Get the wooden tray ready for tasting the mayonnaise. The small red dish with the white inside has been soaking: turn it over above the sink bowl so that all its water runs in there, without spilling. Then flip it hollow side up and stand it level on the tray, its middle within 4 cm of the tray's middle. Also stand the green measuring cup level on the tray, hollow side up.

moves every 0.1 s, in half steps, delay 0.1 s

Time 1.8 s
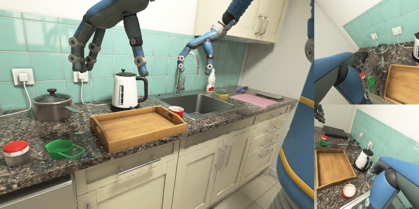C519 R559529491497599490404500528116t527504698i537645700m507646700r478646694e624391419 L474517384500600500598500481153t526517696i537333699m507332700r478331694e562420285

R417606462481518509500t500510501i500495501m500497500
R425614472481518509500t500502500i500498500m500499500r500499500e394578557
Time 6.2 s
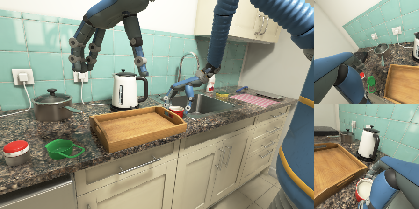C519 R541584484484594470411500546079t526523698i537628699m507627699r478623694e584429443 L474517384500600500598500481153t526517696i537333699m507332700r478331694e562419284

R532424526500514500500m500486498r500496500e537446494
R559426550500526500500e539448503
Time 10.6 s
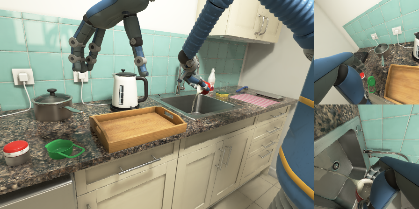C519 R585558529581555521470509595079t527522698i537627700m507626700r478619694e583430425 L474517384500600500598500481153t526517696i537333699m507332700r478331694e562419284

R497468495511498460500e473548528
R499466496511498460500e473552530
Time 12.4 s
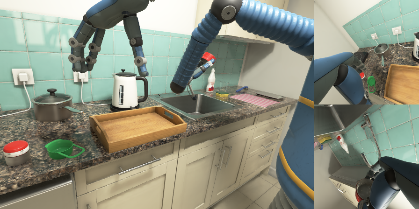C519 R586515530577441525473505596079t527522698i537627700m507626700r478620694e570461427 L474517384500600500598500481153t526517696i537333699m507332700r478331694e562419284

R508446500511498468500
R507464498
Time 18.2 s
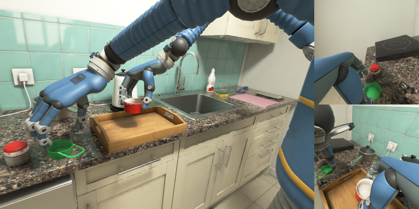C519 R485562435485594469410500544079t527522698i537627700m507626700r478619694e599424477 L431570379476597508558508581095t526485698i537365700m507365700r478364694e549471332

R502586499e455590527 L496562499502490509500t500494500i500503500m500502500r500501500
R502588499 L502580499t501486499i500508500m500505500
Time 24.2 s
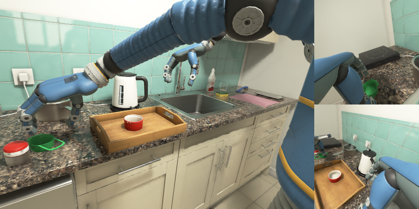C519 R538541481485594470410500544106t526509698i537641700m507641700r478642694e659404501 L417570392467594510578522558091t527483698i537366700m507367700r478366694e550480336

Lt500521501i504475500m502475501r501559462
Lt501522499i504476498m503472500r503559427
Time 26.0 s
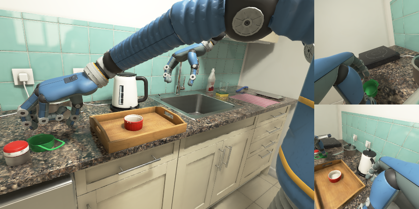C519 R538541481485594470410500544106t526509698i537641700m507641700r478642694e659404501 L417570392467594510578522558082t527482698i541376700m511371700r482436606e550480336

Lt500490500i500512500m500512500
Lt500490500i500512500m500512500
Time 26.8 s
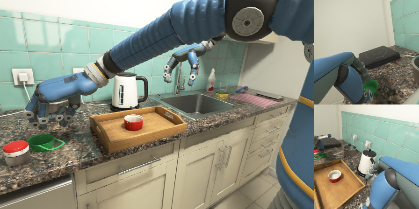C519 R538541481485594470410500544106t526509698i537641700m507641700r478642694e659404501 L417569392467594510578522558039t527460698i541396700m511395700r482436606e550480336

L505498497r500500501
L504508501503498503500t500500501i500499500m500499500r500500501
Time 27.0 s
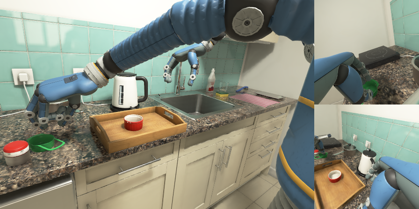C519 R538541481485594470410500544106t526509698i537641700m507641700r478642694e659404501 L417569392467594510578522558031t526455698i541398700m511398699r481435606e550480336

L503524503507496504500t500499500i500499500m500499500
L504550501
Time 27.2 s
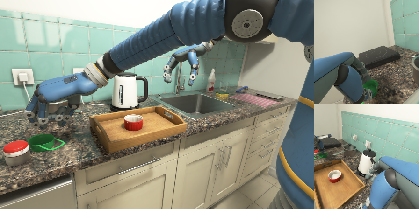C519 R538541481485594470410500544106t526509698i537641700m507641700r478642694e659404501 L417570392466593511578521559031t526455698i541398700m511397699r482435606e550481336

L504568499
L505570495501498502500
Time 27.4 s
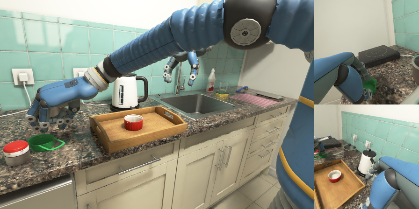C519 R538541481485594470410500544106t526509698i537641700m507641700r478642694e659404501 L417574393465593512577521560031t526454698i541397700m511397699r482435606e550484337

L507564496
L510548494
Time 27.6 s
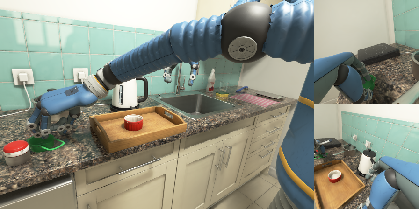C519 R538541481485594470410500544106t526509698i537641700m507641700r478642694e659404501 L416581393466593512577520561031t526454698i541397700m511397699r482435606e551490338

L510532493
L512516493
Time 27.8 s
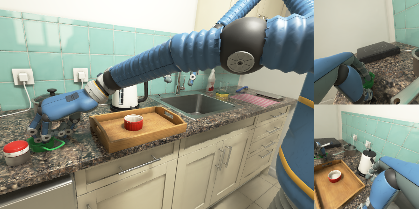C519 R538541481485594470410500544106t526509698i537641700m507641700r478642694e660404501 L416585393465593512577521561031t526454698i541397700m511397699r482435606e552496340

hold
hold
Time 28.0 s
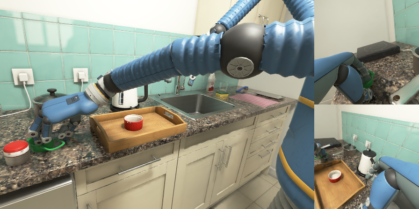C519 R538541481485594470410500544106t526509698i537641700m507641700r478642694e660404501 L416587393465593512576521561031t526454698i541397700m511397699r482435606e552499341

L510500493t500498500i500501500m500501500
L510500493t500495500i500505500m500505500
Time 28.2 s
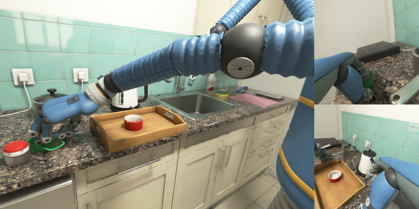C519 R538540481485594470410500544106t526509698i537641700m507641700r478642694e659404501 L416587393465593512576521561031t527453698i541397700m511397699r482435606e553499341

hold
Lt500496500i500505500m500505500
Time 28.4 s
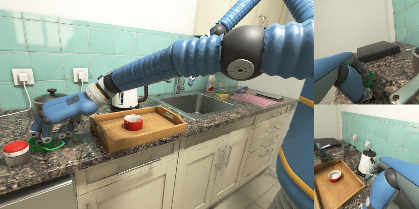C519 R538541481485594470410500544106t526509698i537641700m507641700r478642694e659404501 L416587393465593512576521561024t527450698i541400700m511400699r482435606e553500341

Lt499496500i500505500m500505500
Lt499496500i500505500m500505500
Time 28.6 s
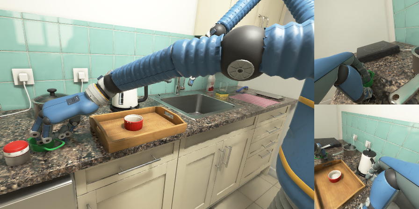C519 R538541481485594470410500544106t526509698i537641700m507641700r478642694e659404501 L416587393465593512576521561019t527448698i541402700m511402699r482435606e553500341

Lt499496500i500505500m500505500
Lt499496500i500505500m500505500
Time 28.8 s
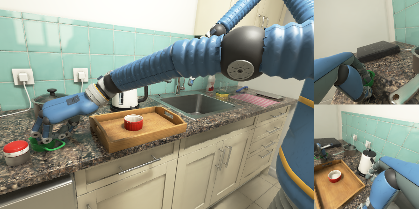C519 R538541481485594470410500544106t526509698i537641700m507641700r478642694e659404501 L416587393465593512576521561013t527445698i541406700m511406699r482435606e553500341

L510494493t499496500i500505500m500505500
L510490493t499501500i500506500m500505500
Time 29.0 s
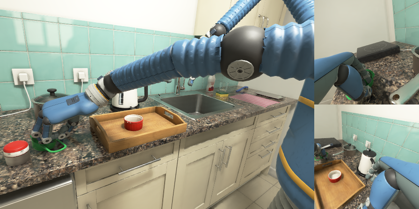C519 R538541481485594470410500544106t526509698i537641700m507641700r478642694e659404501 L416587393465593512576521561009t527444698i542409700m511409700r482435606e553500341

L512474493t500502500i500500499m500505500
L514454494500502500500t501488497i499505498m500504498r500500498
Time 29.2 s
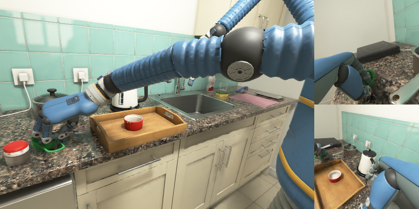C519 R538541481485594470410500544106t526509698i537641700m507641700r478642694e659404501 L416587393465593512576521561007t526444698i542411700m511411700r482435606e553500341

L521426498500504500500t503474492i498509496m499507495r500500495
L531404502500508500500t504466487i497515494m499511493
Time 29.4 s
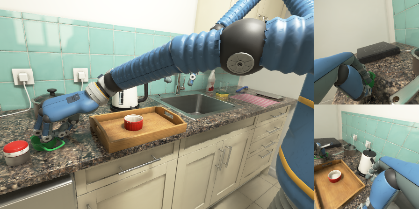C519 R538541481485594470410500544106t526509698i537641700m507641700r478642694e659404501 L416584393464593512576522561004t527442698i541411699m511413699r482435605e552497340

L546396515500512500500t503470488r500500495
L562396524501516498500i497516494m499514494r500500495
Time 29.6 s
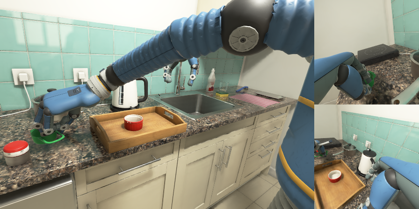C519 R538541481485594470410500544106t526509698i537641700m507641700r478642694e659404501 L418577394463592513577522559002t527439697i541411699m511412699r482435602e550487337

L581404535501520496500r500499495
R502496499 L602418545499526496500r500499496
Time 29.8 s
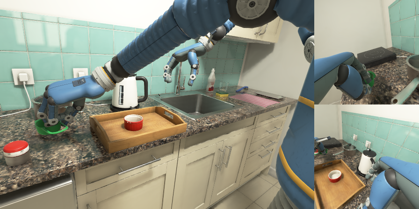C519 R538541481485594470410500544106t526509698i537641700m507641700r478642694e659404501 L423569396463592514580523556001t527439697i541412699m512412699r482435598e550474334

L618432552499530496500r500499496
L631448558499534496500m498513493r500499496
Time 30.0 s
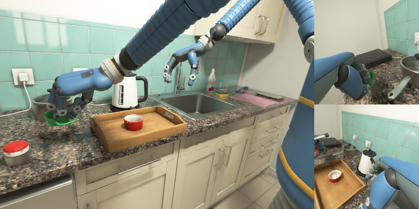C519 R538541481485594470410500544106t526509698i537641700m507641700r478642694e659404501 L431563400464592517583523550001t527440697i541412699m512412699r482434596e551462331

L636464561499536496500
L640478564499536496500r500498497
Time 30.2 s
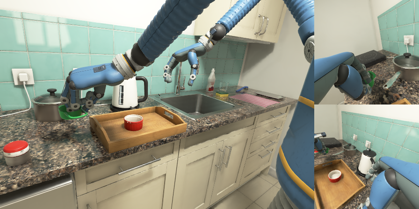C519 R538541481485594470410500544106t526509698i537641700m507641700r478642694e659404501 L441559405466592520588524542001t526440697i541412699m511412699r482433593e553452330

L640488564499536496500
L640496564499534496500
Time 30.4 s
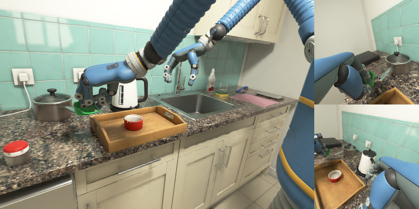C519 R539540481485594470410500544106t526509698i537641700m507641700r478642694e659404501 L452557410468592523591524533001t526440697i541412699m511412699r482432591e556444328

L639500566499534496500
L641506567499532496500
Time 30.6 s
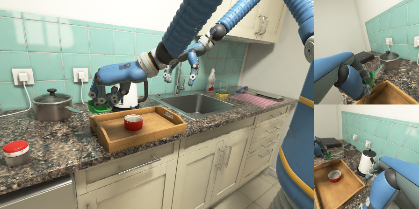C519 R538541481485594470410500544106t526509698i537641700m507641700r478642694e659404501 L463557416470592526594524524001t526440697i541412699m511412699r482432591e559439328

L641510569499532496500
L639514568499532496500
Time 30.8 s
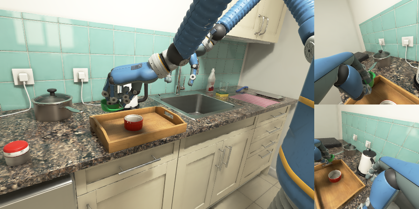C519 R538541481485594470410500544106t526509698i537641700m507641700r478642694e659404501 L474558421472592528596524516001t526440697i541412699m511412699r482432590e561435329

L637520568499532496500
L635526567501532496500
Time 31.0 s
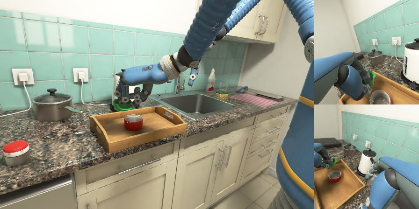C519 R539540481485594470410500544106t526509698i537641700m507641700r478642694e659404501 L485559427475592530597524508001t526440697i541412699m511412699r482432590e563433331

L635532567501530496500
L630542564501530496500e485538517
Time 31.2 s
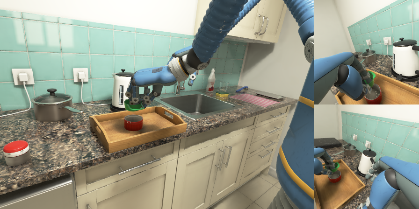C519 R538540481485594470410500544106t526509698i537641700m507641700r478642694e659404501 L495561433478592532597523499001t526440697i541412699m511412699r482432590e565432332

L619544558501528496500e474550509
L595542546501522496500e473554509
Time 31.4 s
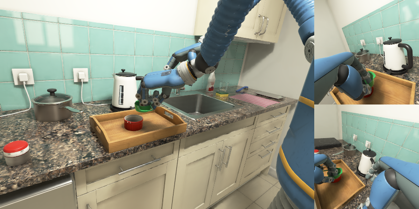C519 R539540481485594470410500544106t526509698i537641700m507641700r478642694e659404501 L506564438481592533597523492001t526440697i541412699m511412699r482432590e565433334

L569532534501518498500e482542512
L542518520
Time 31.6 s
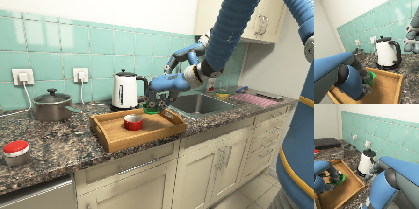C519 R538540481485594470410500544106t526509698i537641700m507641700r478642694e659404501 L513568442483592534596523486001t526440697i541412699m511413699r482432590e563437335

hold
Lt503474490i498513495m499512494r499499499
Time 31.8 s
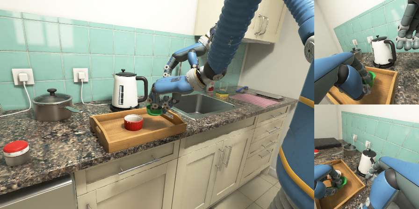C519 R538541481485594470410500544106t526509698i537641700m507641700r478642694e659404501 L517570444484593535596523483001t526440697i541412699m511413699r482432590e562439336

Lt503477492i498512496m499510495
Lt502480493i498510496m499509496
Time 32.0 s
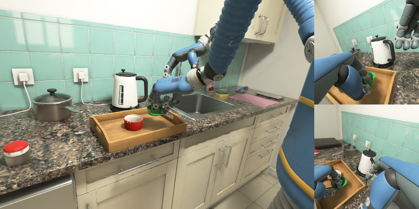C519 R538540481485594470410500544106t526509698i537641700m507641700r478642694e659404501 L517570445485593535596522483002t526440697i541412699m511413699r481431590e562439336

hold
L502506499501498498500
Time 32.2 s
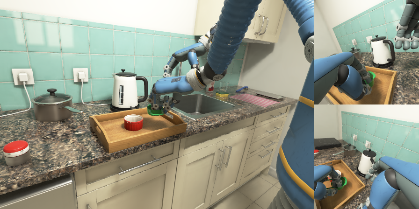C519 R538540481485594470410500544106t526509698i537641700m507641700r478642694e659404501 L517570445485593535596522482002t526440697i541412699m511412699r481431590e562439336

L502520499501496498500e485538508
L504540499501492498500e473564509
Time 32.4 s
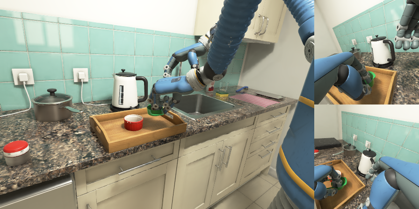C519 R538540481485594470410500544106t526509698i537641700m507641700r478642694e659404501 L517570445486593535596522483002t526440697i541412699m511412699r481431590e562439336

L504556501500488500500e469582514
L504560501502488501500t502479493i499511496
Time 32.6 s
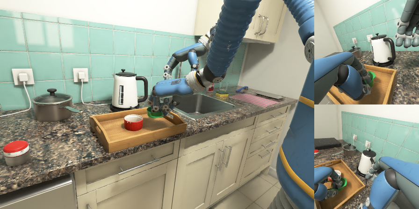C519 R539540481485594470410500544106t526509698i537641700m507641700r478642694e659404501 L517574445485593534597521485002t526440697i541412699m511412699r481431590e560442336

L502556499t503476492i498513496m499511495
L502544499t503472490i498514495m499513494e487554515
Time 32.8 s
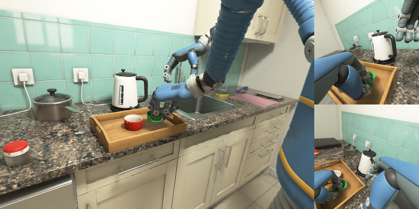C519 R538541481485594470410500544106t526509698i537641700m507641700r478642694e659404501 L517579445484593534597521489002t526440697i541412699m511412699r481431590e558449337

L503532497t503475491i498512495m499511494e484548504
L503520497t502479493i498510496m499509495e484542498
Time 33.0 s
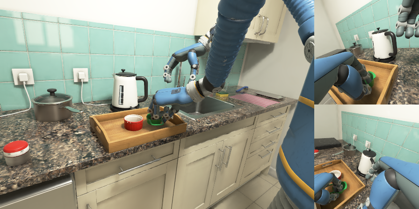C519 R538541481485594470410500544106t526509698i537641700m507641700r478642694e659404501 L517583445483592534597521489002t526440697i541412700m511412699r481431590e557453338

hold
hold
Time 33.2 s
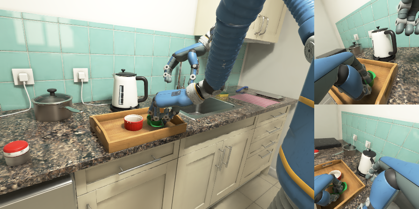C519 R539540481485594470410500544106t526509698i537641700m507641700r478642694e659404501 L517585445483592534597522489002t526440698i541412699m511412698r481431590e556455338

L501502496t503475491i498511496m499511495
Lt503472489i498513495m499512494
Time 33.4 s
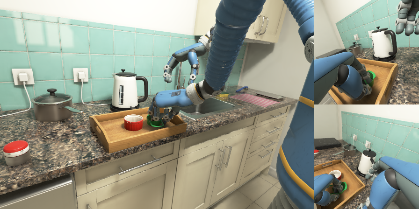C519 R539540481485594470410500544106t526509698i537641700m507641700r478642694e659404501 L517585445483592534597522490002t526440698i541412699m511412698r481431590e555456337

Lt504470489i498514495m499513494
Lt502480493i498509496m499509496
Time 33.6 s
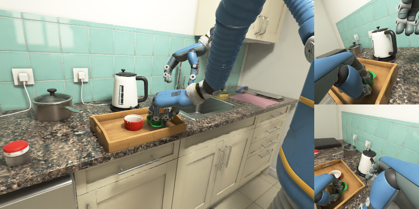C519 R539540481485594470410500544106t526509698i537641700m507641700r478642694e659404501 L517585445483592534597522489001t526440697i541412699m511412698r481431590e555456337

Lt500496499i499502499m499502499
L503500497t500501500i500499500m500499500
